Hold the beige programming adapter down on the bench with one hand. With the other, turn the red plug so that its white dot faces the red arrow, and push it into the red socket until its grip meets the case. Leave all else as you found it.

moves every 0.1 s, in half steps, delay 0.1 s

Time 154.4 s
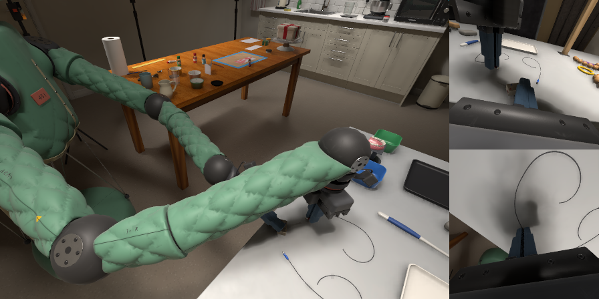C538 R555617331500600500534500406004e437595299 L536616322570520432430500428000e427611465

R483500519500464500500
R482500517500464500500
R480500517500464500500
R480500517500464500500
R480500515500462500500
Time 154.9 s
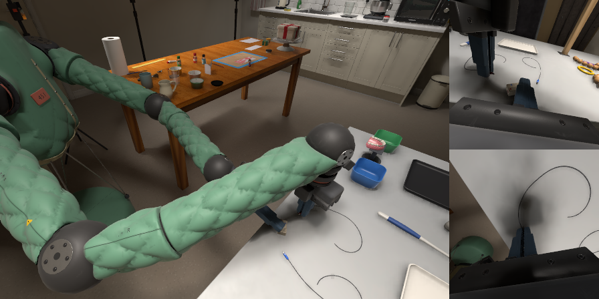C538 R551618336501600500565499424004e435595296 L536616322570520432430500428000e427611465

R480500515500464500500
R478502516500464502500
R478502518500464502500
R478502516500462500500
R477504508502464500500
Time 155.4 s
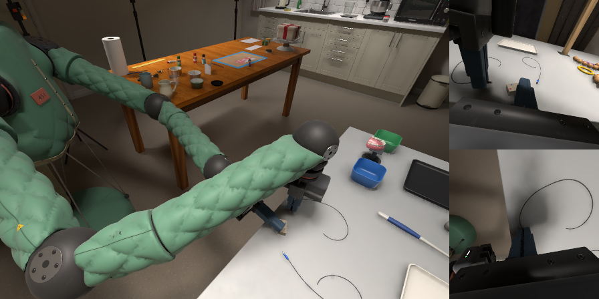C538 R545619340500600499587500451004e432596293 L536616322570520432430500428000e427611465

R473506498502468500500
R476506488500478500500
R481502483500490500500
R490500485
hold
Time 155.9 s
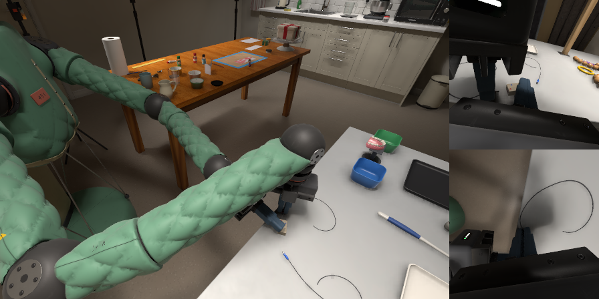C538 R540621337501600500595499470004e427596287 L536616322570520432430500428000e428611465

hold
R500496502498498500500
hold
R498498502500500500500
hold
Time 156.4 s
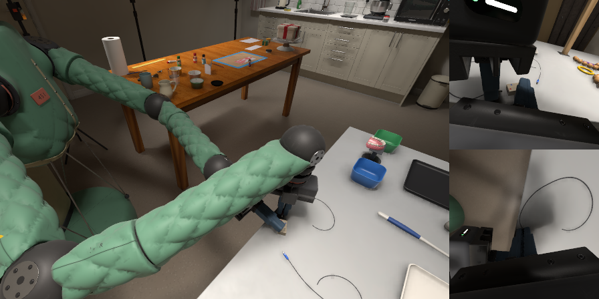C538 R540621337500600499596499471004e427596288 L536616322570520432430500428000e427611465

hold
R498496500
hold
R498498500498500500500
R497500496492500503500
R497502494486500504500e514488512
R497502492488500502500
